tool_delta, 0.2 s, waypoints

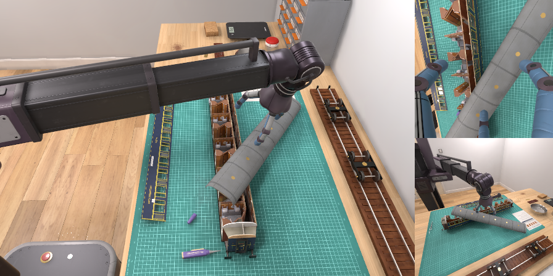R 147 617 658, -30 93 21, 77 36 -52, 129, tips 0 -73 146, 62 36 147, -63 37 146. Camera 1521, 0 72 69, 100 0 0

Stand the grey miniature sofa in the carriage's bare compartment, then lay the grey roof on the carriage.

R533521495491482501501t500500500i500500500m501500501
